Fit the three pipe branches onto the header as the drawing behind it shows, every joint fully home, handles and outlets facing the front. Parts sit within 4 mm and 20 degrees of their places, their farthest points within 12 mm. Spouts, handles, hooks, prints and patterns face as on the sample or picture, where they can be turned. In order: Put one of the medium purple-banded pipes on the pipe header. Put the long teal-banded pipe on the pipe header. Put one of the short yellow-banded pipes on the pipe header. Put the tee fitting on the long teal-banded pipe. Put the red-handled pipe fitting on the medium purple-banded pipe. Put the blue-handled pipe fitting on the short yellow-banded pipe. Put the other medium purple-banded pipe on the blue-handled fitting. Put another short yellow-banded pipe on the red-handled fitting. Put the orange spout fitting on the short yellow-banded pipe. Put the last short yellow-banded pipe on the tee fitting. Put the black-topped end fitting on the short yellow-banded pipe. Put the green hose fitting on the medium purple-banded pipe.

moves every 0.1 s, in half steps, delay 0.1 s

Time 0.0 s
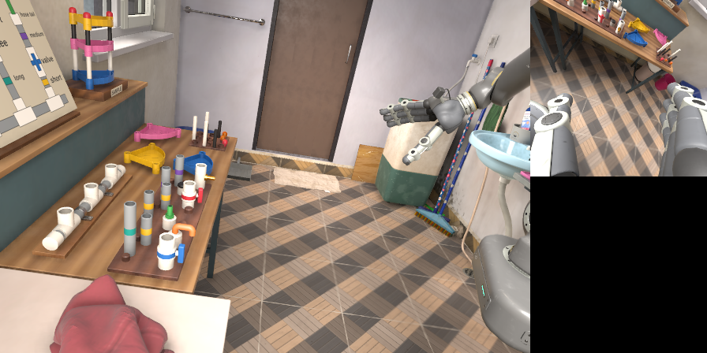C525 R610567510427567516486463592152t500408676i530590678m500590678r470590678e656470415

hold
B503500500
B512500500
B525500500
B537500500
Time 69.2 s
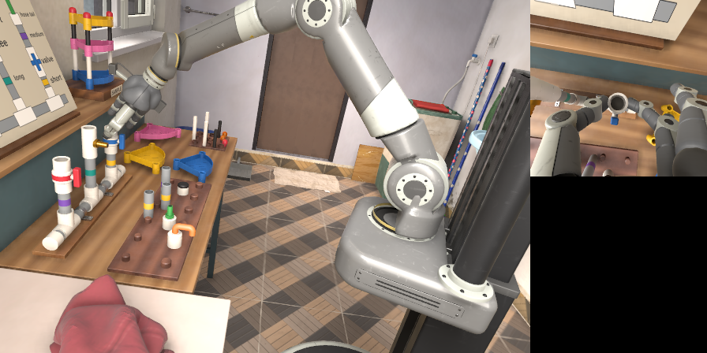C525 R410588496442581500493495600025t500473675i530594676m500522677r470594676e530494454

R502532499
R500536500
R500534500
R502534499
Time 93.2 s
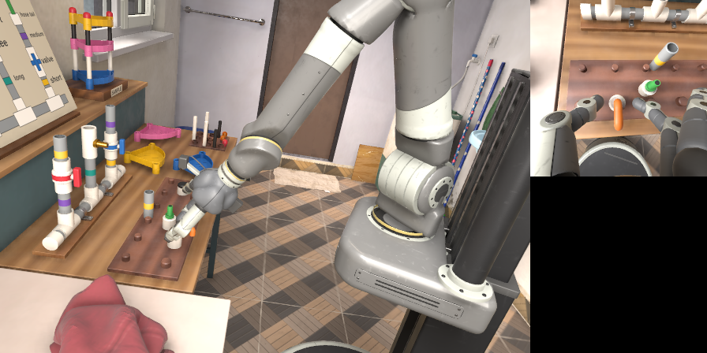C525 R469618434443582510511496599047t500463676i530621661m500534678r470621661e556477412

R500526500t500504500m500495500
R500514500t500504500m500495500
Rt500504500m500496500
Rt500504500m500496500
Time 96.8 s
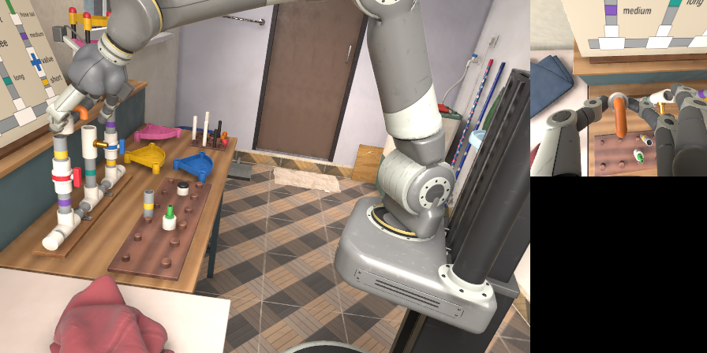C525 R410563432444582511515497599026t500473675i530595676m500522677r470595676e545480418

R491512500
R497506499
R500506500
R503506501
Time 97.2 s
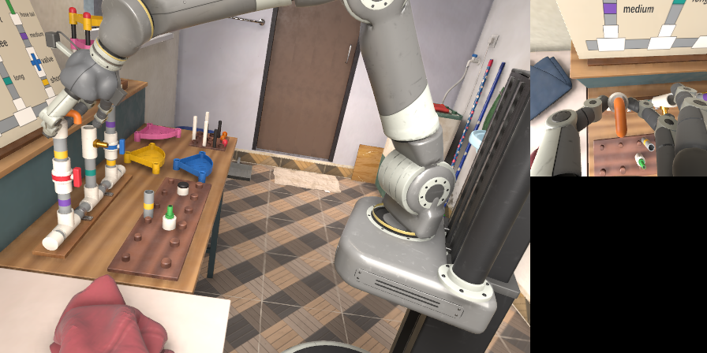C525 R408566432444582512515496599026t500473675i530595676m500522677r470595676e541483418

R502508499
R500512500
R500516500
R500518500
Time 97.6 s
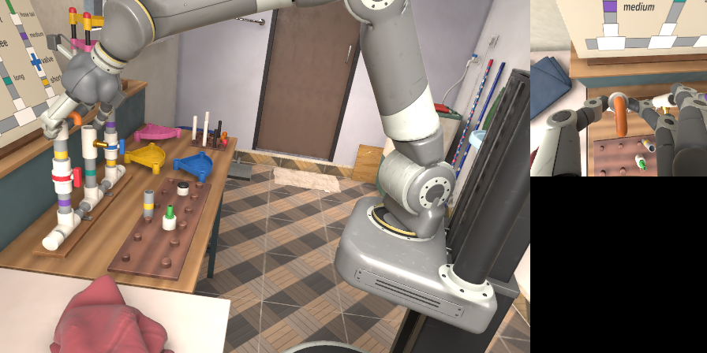C525 R408567432444582512515496599026t500473675i530595676m500522677r470595676e541483418

R500520500
hold
hold
hold
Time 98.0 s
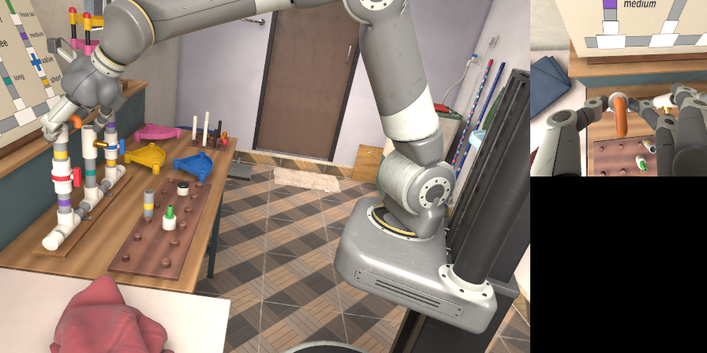C525 R408568432444582512515496599026t500473675i530595676m500522677r470595676e541483417

R500512500
R502516499
R502520499
R500522500
R500524500
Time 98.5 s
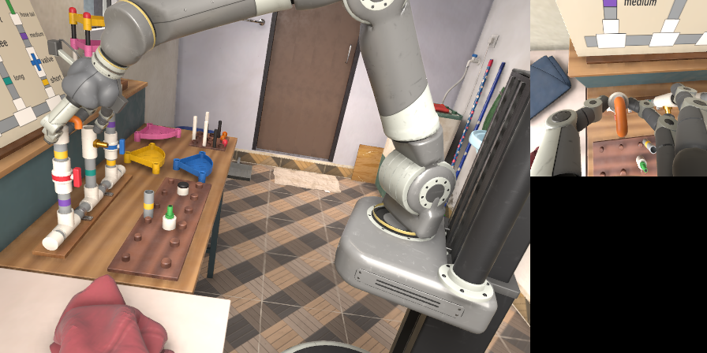C525 R408569432443582512515496599026t500473675i530595676m500522677r470595676e541483417

R500526500e494504507
R500526500
R503526501
R502524499
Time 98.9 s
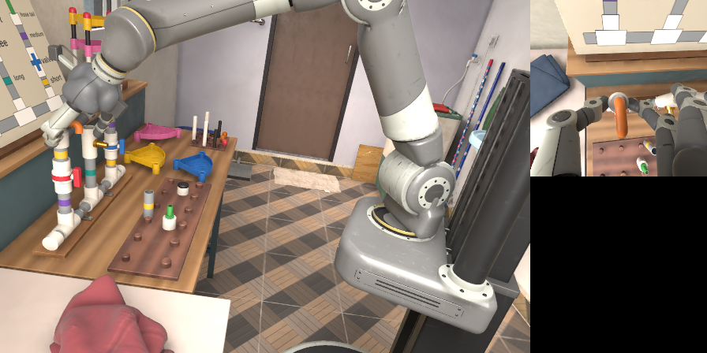C525 R408572432443582512515496599025t500474675i530595676m500522677r470595676e540483418

R500526500
R500528500
R502530499
R500534500
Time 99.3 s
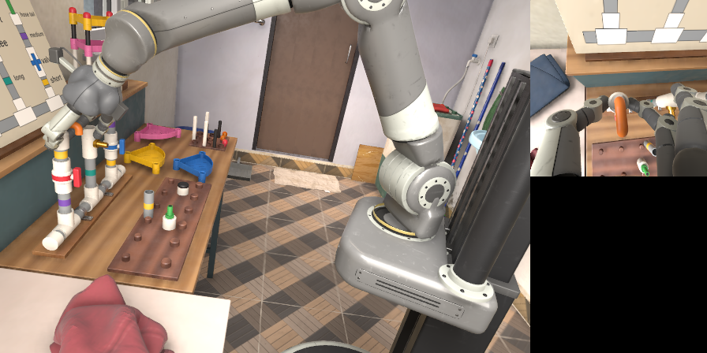C525 R408572432443581512515496599025t500474674i530595676m500522677r470595676e540483418

R500538500
hold
R500538500
hold
hold
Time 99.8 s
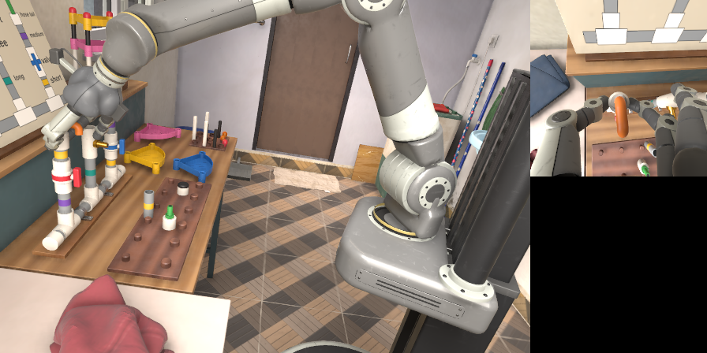C525 R408573432442581512515497599025t500474674i530595676m500523677r470595676e540483418

R501518502t500519493m500469486
R501500502t500507498m500489497
R498498501t500499500m500500501
R500498500t500498500m500501500
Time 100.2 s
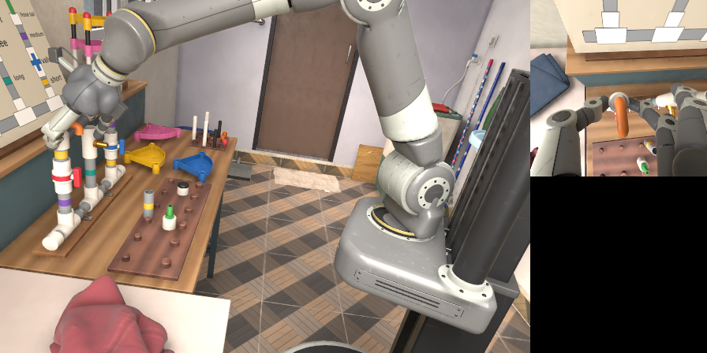C525 R408572432444582512515496599027t500473674i530595676m500524677r470595676e540483418

Rt500497500m500502500
R500496500t500496500m500503499
R507484501t500493501i500514492m500508500r500514492
R516468502i500522487r500522487
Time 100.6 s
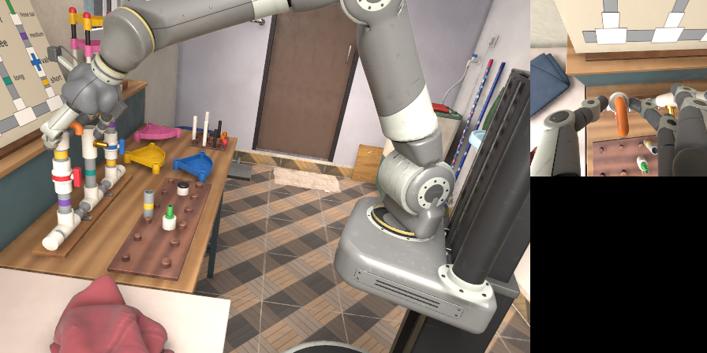C525 R408572432444582512515496599033t500470675i530595676m500526678r470595676e540483418

R527448501t500497501i500523485r500523485
R538434502i500515489r500515489
R556434517t500499500i500509493r500509493
R569446532500498500500i500505496r500505496
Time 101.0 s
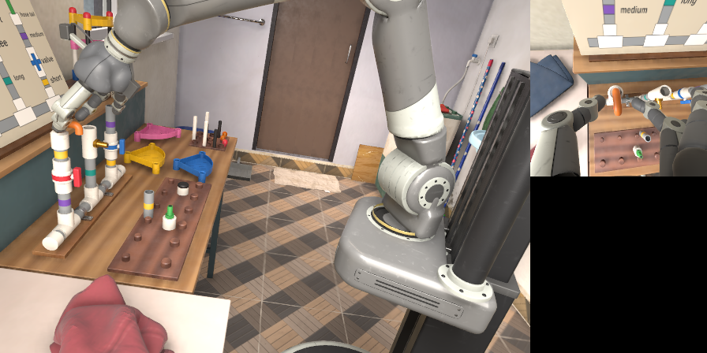C525 R415559433444582512515496599045t500465676i530620661m500533678r470620661e548479419

R576482551i500503497r500503497
R575518565
R571538571i500503497r500503497
R566544569499498498500i500503497r500503497
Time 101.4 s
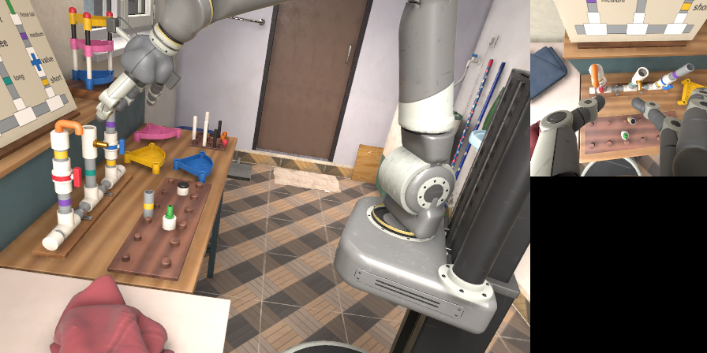C525 R430557443443582511514496599045t500465676i530621660m500533678r470621660e563473425

R561556562i500503497r500503497
R553572555502498499500i500503497r500503497
R537588538i500503497r500503497
R521598521i500503497r500503497
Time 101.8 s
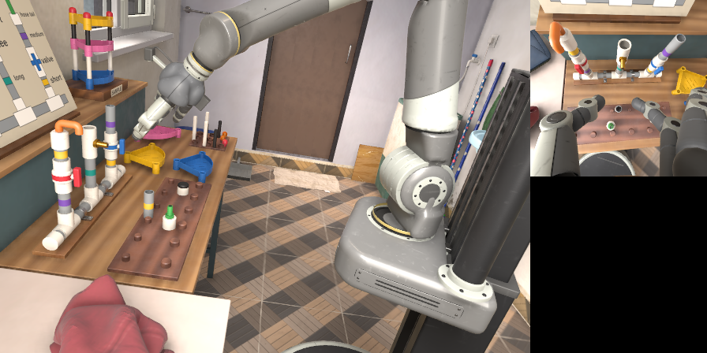C525 R445572458443582510513496599045t500465675i530619662m500533678r470619662e570471429

R509606509
R503606503500498500500i500503497r500506494
R501594502i500503497
R501580502
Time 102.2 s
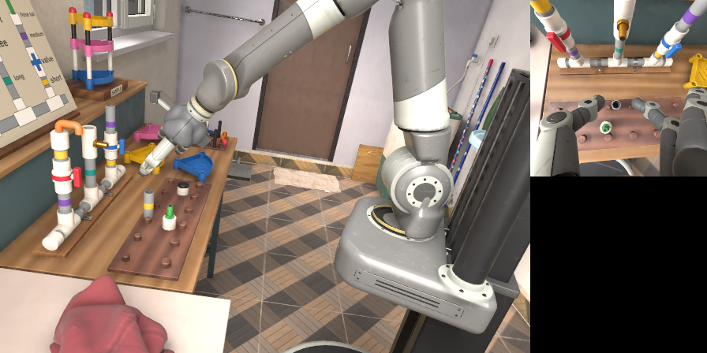C525 R447595460444582510512496599045t500465675i530617664m500533678r470618663e560474432

R501560497
R499538498
R500516500i500506495
hold
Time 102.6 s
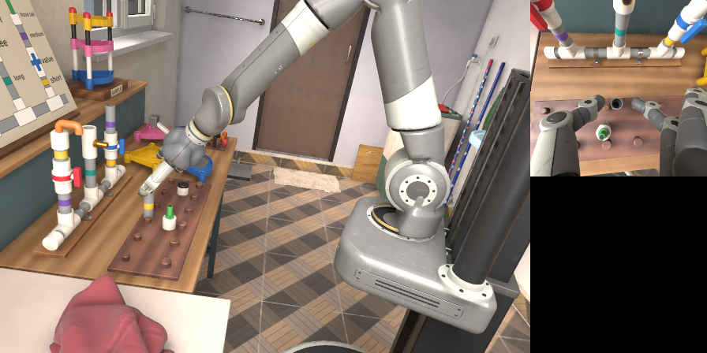C525 R447606460443582510512496599045t500465675i530615665m500533678r470619662e552477438

hold
R499500498i500505496
R499502498t500503500i500507494m500497500
R500510500t500504500m500496500
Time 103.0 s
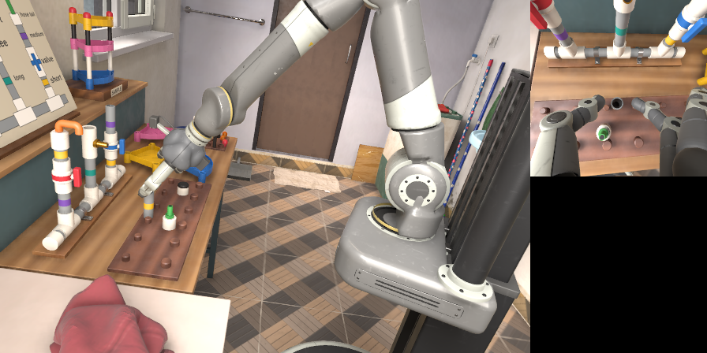C525 R447607460443582510512496599045t500465675i530620661m500533678r470619662e551478439

R502518499t500504500m500496500
R502522499t500504500m500496500
R500522500t500504500m500496500
R500518500t500504500m500496500
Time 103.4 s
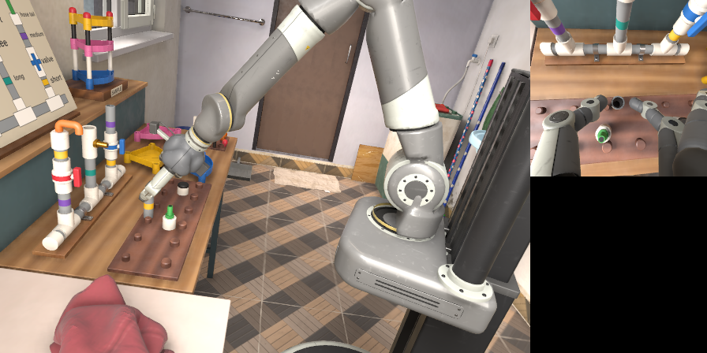C525 R447611460443582510512496599036t500469675i530625657m500528678r470619662e550479441

R500514500t500504500m500496500
R500508500t500504500m500496500
Rt500504500m500496500
Rt500504500m500496500
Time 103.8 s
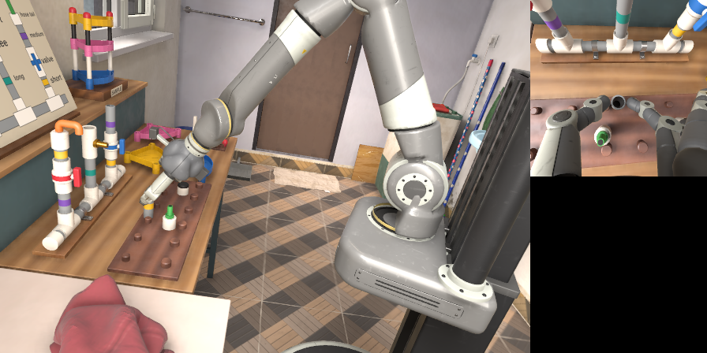C525 R447613460443582510512496599028t500473675i530625657m500524678r470619662e548480443

Rt500504500m500496500
Rt500504500m500496500
Rt500504499i500499501m500492498r500505495
Rt500514495i500496503m500477490r500502498
Rt500524489i500492506m500463480r500498501
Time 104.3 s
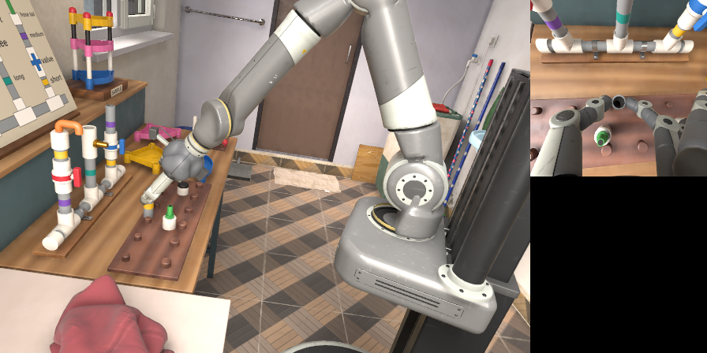C525 R447613460443582510512496599021t500476676i530625657m500521678r470619662e548480443

R500488500t500526488i500493506m500462479r500495504
R500472500t500528487i500492506m500462479r500495504
R498450501t500527488i500492506r500497502
R492436501i500492506r500498502
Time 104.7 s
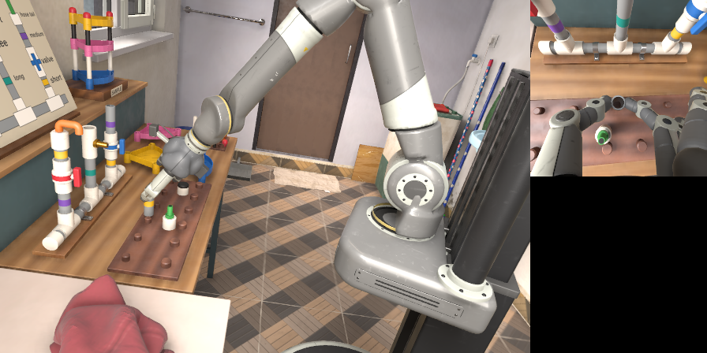C525 R447610460443582510512496599017t500478675i530616664m500518677r470611668e549479441

R479424503i500492505r500498501
R467416504i500492505r500498501
R461414507
R457414506i500495503
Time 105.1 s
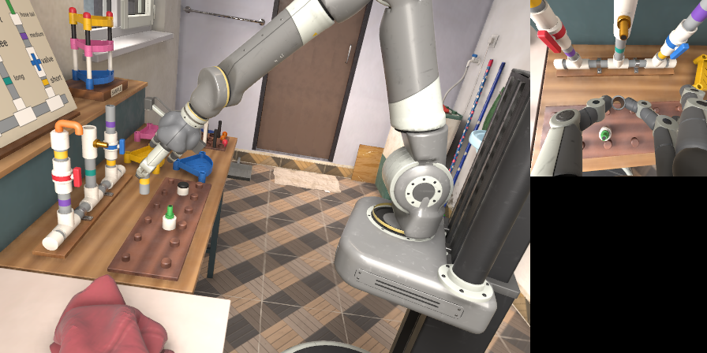C525 R443596460443582510511496599017t500478675i530607671m500518677r470608671e555475432

R455418507
R454418505
R454418505
R455420507
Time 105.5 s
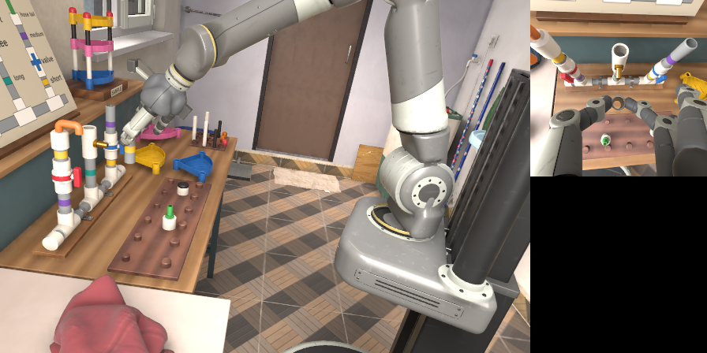C525 R433575462443582510512496599017t500478675i530601674m500519677r470603673e556475428

R461430507
R467442504
R475458503
R486472502
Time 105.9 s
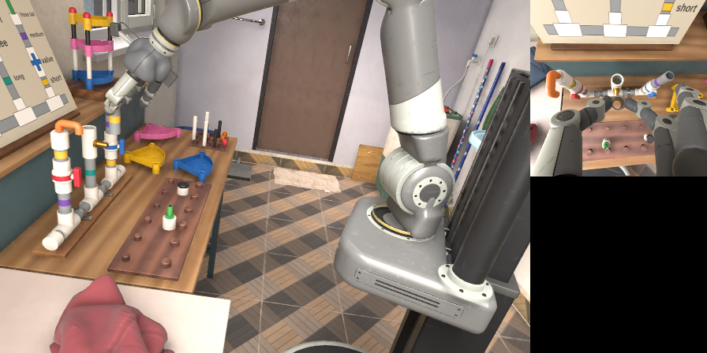C525 R424559463444582510512496599017t500478675i530601674m500518677r470603673e554476428

R495486502
R498496501
hold
hold
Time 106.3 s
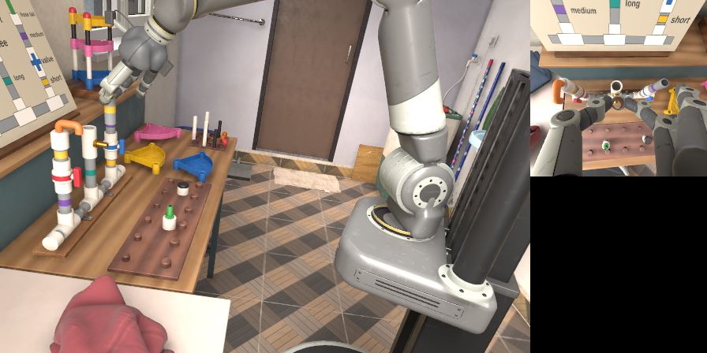C525 R422555463443582510512496599017t500478675i530601674m500518677r470603673e553476428

R486500502
R469502503e472512511
R451506504498500501500e457520511
R445508505
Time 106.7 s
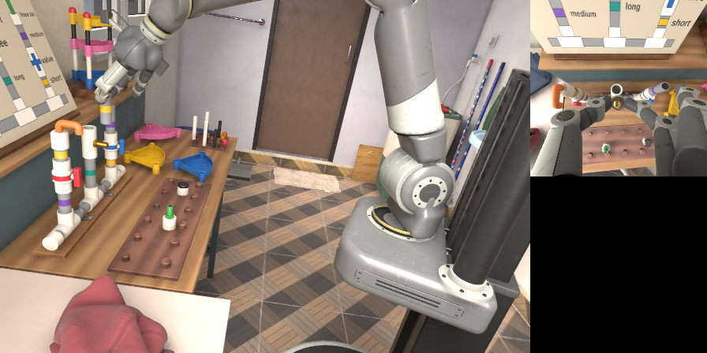C525 R418556463443582510512496599017t500478675i530601674m500519677r470603673e550478429

R457514502498500501500
R477518502
R491512504
R498506501
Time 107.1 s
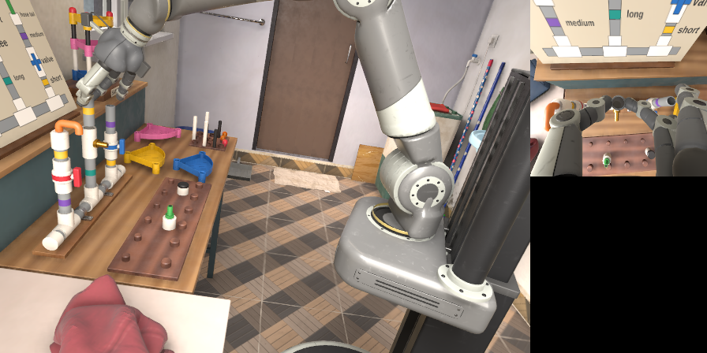C525 R409559464444582509512497599017t500478675i530601674m500518677r470603674e541482429

R502506499
R502508499
R500510500
R500512500
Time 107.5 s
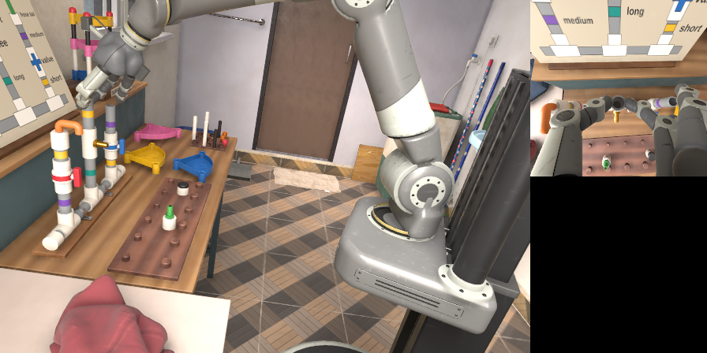C525 R409560464443582509512497599017t500478675i530601674m500519677r470603674e540483430

R500514500
R500514500
hold
hold
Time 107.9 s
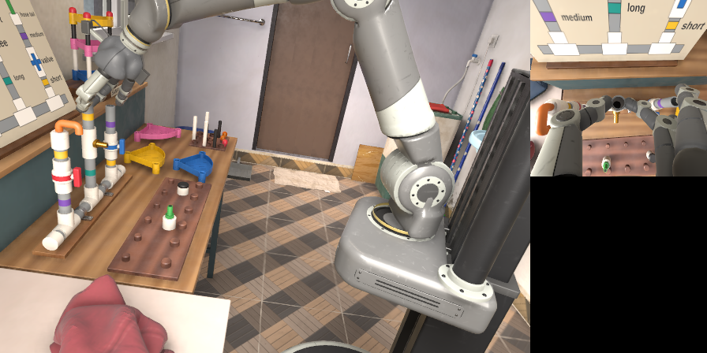C525 R409562464443582509512497599017t500478675i530601674m500519677r470603674e540483430

hold
hold
hold
R500508500
R500512500
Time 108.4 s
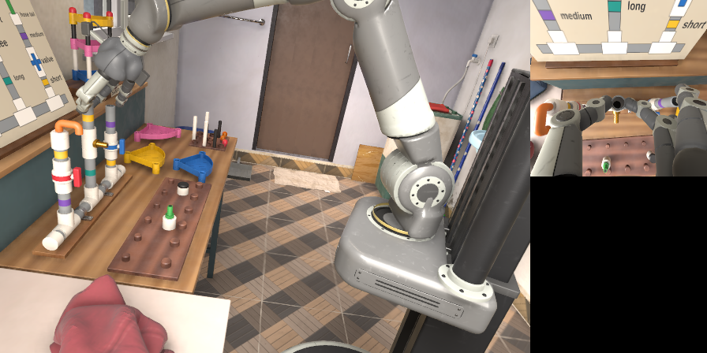C525 R409563464443582509512497599017t500478675i530601674m500519677r470603674e540483430

R500514500
R500516500
R500516500
R500514500t500527487m500462480r500505497
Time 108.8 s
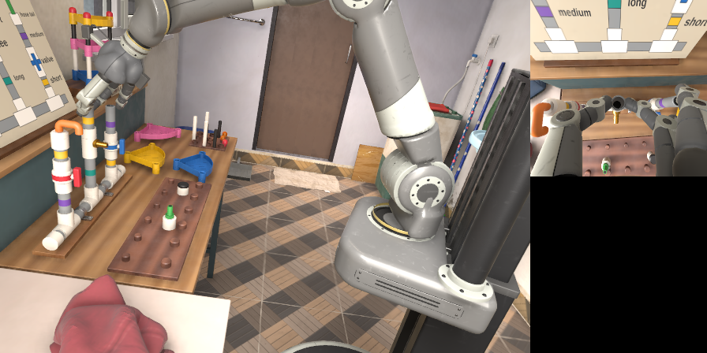C525 R409564464443582509512497599017t500478675i530601674m500519677r470603674e539483430

R500514500
R500514500
R500518500
R500522500
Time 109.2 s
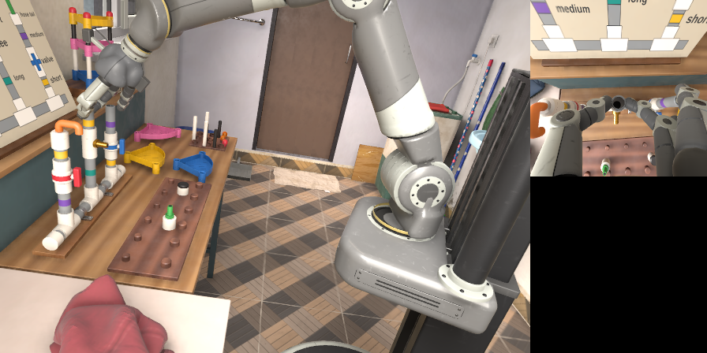C525 R409566464442581509512497599017t500478675i530601674m500519677r470607671e539483430

R500526500
R499530498
R499534498t500525488m500461479
R499536498
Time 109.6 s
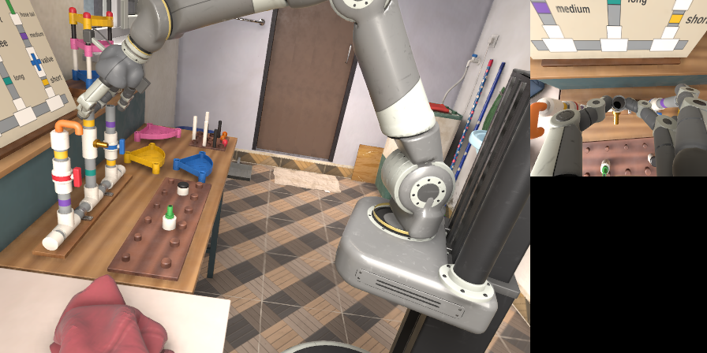C525 R409566464442581509512497599017t500479674i530601674m500519677r470608671e539483430

R500538500
hold
hold
hold
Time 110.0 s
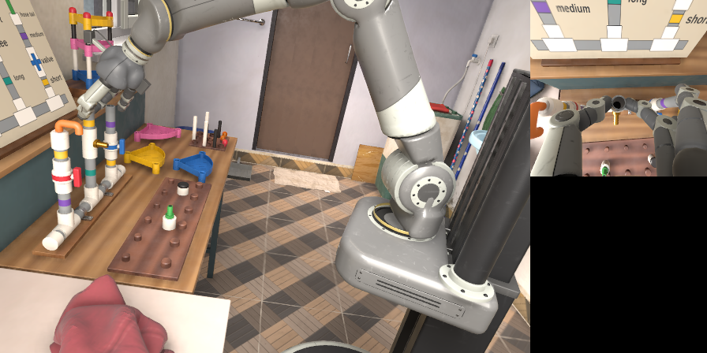C525 R409567464441580509512497599017t500479674i530601674m500519676r470608671e539483430

R497518499t500513495m500479492
R499500498t500500501m500499500
R497498499t500499500m500501500
Rt500498500m500502500
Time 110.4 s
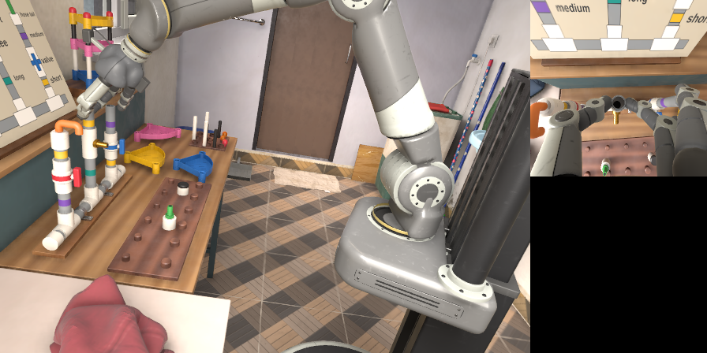C525 R409566464443582509512497599020t500477675i530601674m500520677r470608671e539483430

R500500500t500497499m500502499
R500496500t500491500i500507496m500509500r500505497
R506486499t500483501i500513491m500517501r500511492
R516476502t500487501i500517488m500513501
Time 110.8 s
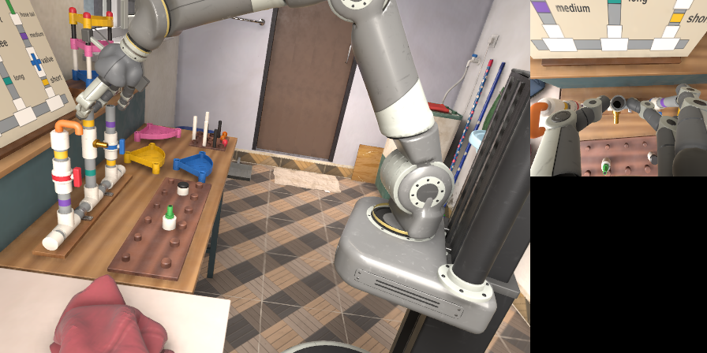C525 R409566464443582509512497599027t500473674i530602673m500524676r470608670e539483430

R534482511t500492501i500515489m500508501r500506495
R551498521500504500500i500511491r500505495
R559528533500508500500i500506495r500507494
R561552538500510500500i500503497r500508494
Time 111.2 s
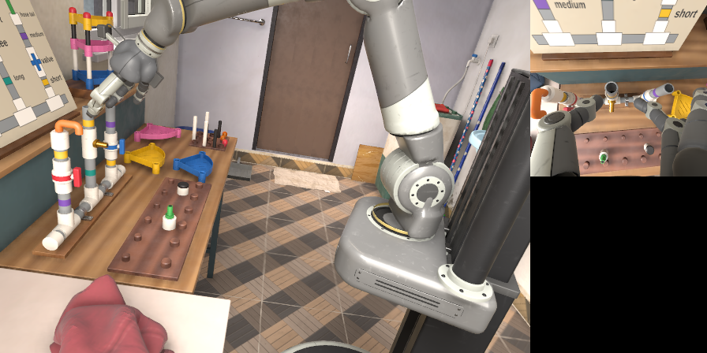C525 R418564467443581510514497599053t500461676i530622660m500537678r470618662e546480430

R560566541499512498500i500502498
R560568541501512497500
R558568540502514499500
R558570540500514500500
